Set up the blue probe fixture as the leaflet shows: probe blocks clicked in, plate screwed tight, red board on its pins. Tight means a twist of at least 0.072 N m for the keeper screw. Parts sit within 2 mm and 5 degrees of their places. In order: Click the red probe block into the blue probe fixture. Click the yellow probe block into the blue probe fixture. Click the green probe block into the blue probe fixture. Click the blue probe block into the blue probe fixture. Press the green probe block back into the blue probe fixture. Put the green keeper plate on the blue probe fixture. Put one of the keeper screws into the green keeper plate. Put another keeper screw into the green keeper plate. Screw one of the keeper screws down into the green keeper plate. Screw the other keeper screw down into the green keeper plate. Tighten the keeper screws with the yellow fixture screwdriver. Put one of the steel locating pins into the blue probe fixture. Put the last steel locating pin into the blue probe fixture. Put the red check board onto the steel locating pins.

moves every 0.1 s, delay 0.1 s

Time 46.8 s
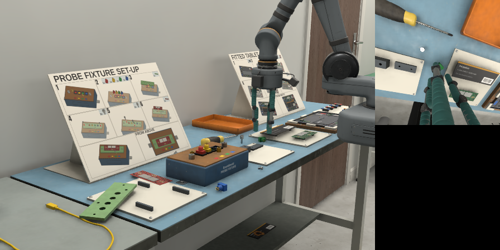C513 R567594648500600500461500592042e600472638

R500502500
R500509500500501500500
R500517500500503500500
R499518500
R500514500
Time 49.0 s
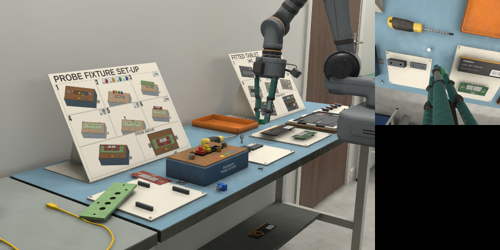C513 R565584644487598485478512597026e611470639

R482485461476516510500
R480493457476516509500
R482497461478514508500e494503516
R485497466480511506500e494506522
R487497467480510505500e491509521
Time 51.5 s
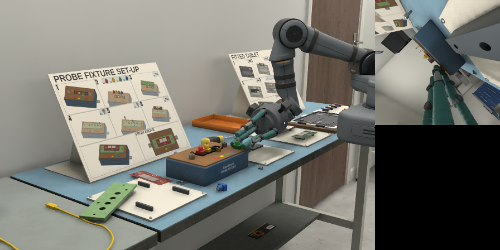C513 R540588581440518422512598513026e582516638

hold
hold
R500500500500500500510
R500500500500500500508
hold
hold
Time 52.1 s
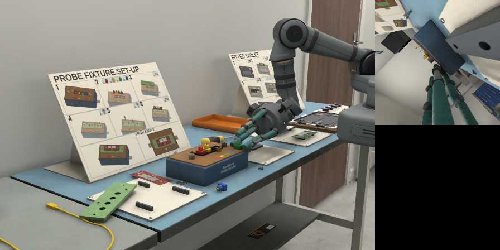C513 R540588581440518422512598514034e582516638

R500497500502499500500
R501491502508499499500e519474502
R502487503514498498500
R502490501521496497500
R499496498526495496500
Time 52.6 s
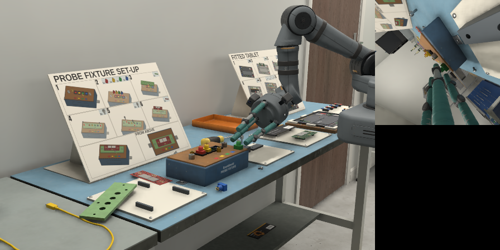C513 R541584582443530424512595528035e588506639

R497499497528494495500
R499499497528492494500
R499499498528491493500
R498499498526491494500
R497498498521492495500
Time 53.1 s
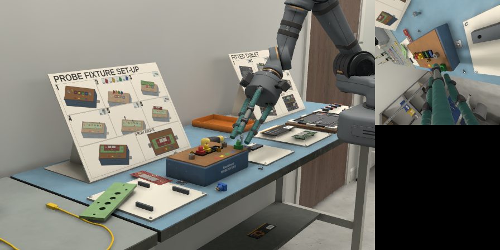C513 R540583581458569442512568572035e597481632

R497498499516494496500
R498499500514494496500
R499500499513494495500
R499500497513494495500
R499500497513493495500
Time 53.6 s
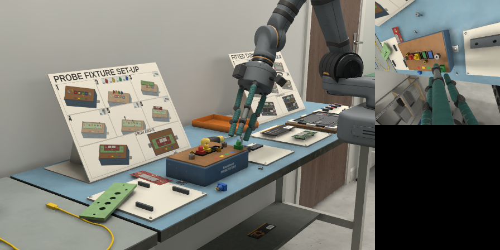C513 R539582581470586459507545589035e598474624

R500500499512493495500
R500500500514492494500
R500500499517490491500e486500466
R500499499521488489500
R500499499522486487500
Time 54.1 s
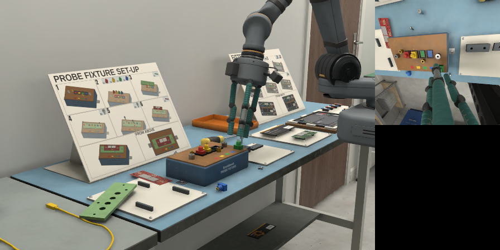C513 R539581579485597478495521598035e594472610

R499498502520487488500
R499499503512493492500
R501500501505498497500
R502501501
hold
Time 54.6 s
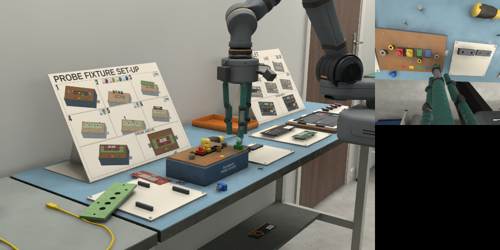C513 R538580580500600499482501598035e585476598

R500503500500500500487
R501510500
R502516501501500500500
R502516500
R501511499
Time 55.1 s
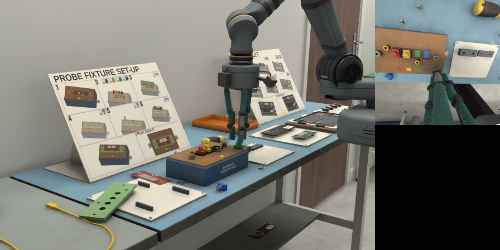C513 R539585580500600500482500598022e584477597

hold
R500501501
hold
hold
R500500499500500500488
R499501499
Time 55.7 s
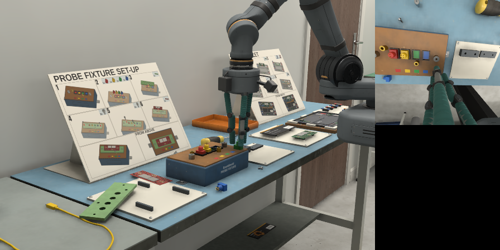C513 R539587580500600500482500598022e582477596

hold
hold
hold
R500498500
R501492500
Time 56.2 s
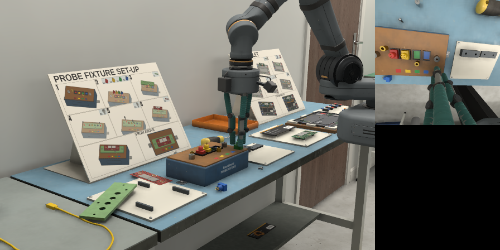C513 R539587580500600500482500598015e582478596

R501487500
R501490500
hold
hold
hold
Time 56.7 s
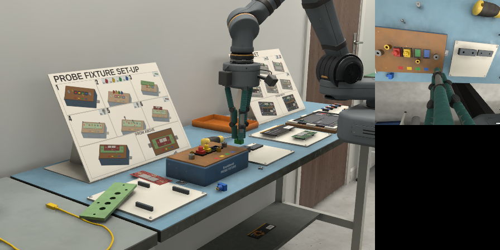C513 R539583580500600500482500598012e584476597

R485500497500501500500
R470500493500503500500
R464501492500504500500
R466501492500504501500
R473503494
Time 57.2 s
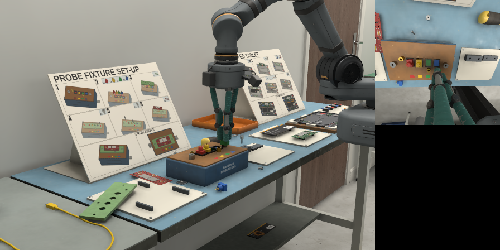C513 R527583577500600500486500599012e577481594

R480506495499502501500
R489505497
hold
hold
R500500500
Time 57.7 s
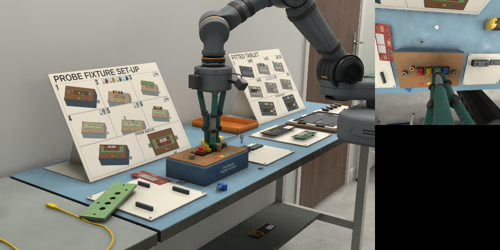C513 R520585575500600500489500599012e570486592

hold
R500501500
R500502500501500501500
R500503500
R500503500
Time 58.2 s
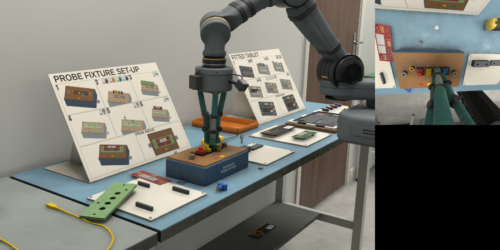C513 R520585575499600500489499599012e570486592

R500503500
R500504500
hold
hold
R500504500
R500507500
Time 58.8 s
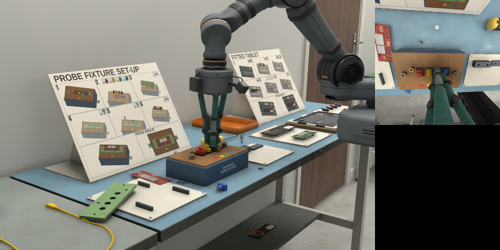C513 R520586575499600501489499599012e570486592

R500510500
R500512500500500499500
R500511500
hold
R500506500
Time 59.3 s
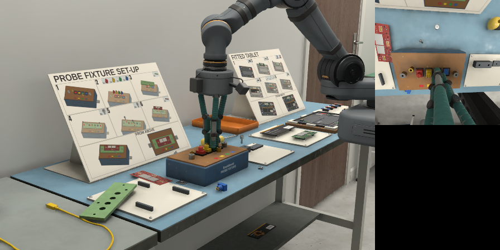C513 R520587575498600500489500599012e570486592

R500501500
R500499500
R500498500
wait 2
R500499500500500500507
R500500500
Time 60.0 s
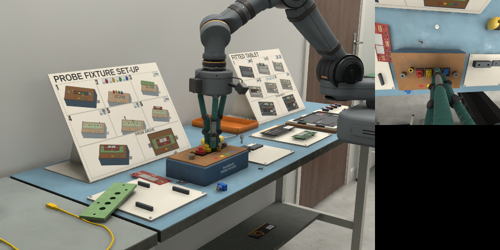C513 R520587575499600500489500599012e570486592

hold
R500500500
R500493500
R500487500
R500489500
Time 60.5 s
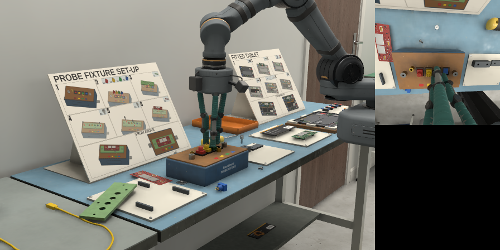C513 R520585575499600500489500599019e570486592

hold
hold
hold
R501491489500491500523
R502483476500482500500
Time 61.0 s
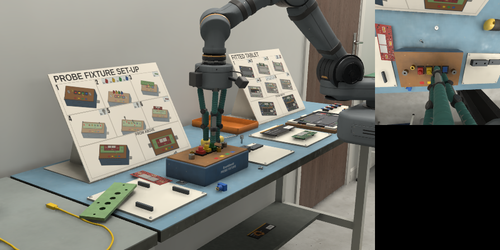C513 R520583575499600500487500599019e571485592

R503487462500473500500
R503496454500467499500
R502501450501464499500
R502502450500463500500
R503504450499461500500
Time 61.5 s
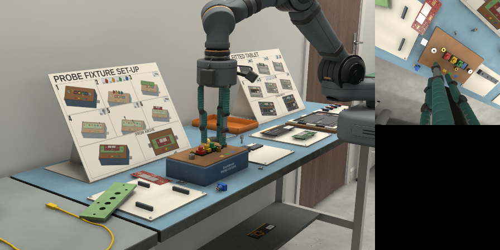C513 R521579552500600501436499577042e571488581

R503510454499461500500
R502522464500466500500
R501532476500473500500
R500534489499485500500
R499531496499494501500
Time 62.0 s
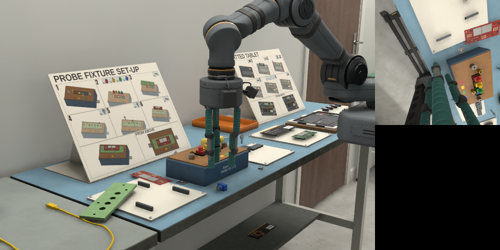C513 R523589533501600501403500526042e568498566

R499518500
R500506500
R500500501
hold
hold
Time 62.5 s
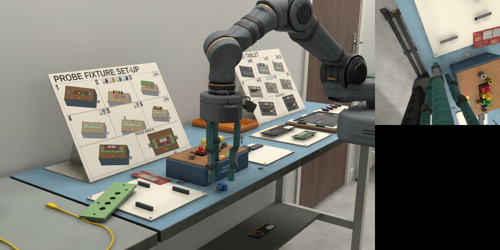C513 R522596533500600500403499524042e567501565

hold
R500509500499502500500
R499517500499503500500
R499518500
R499513500500501500500
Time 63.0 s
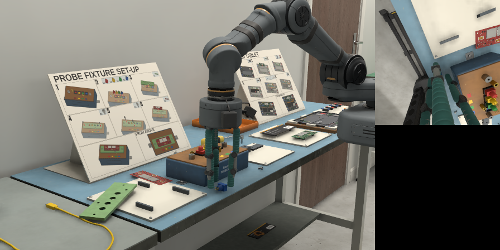C513 R522600533500600500404500526042e566502565

R500507500
hold
hold
hold
R500500500500500500480
R500500500500501500500
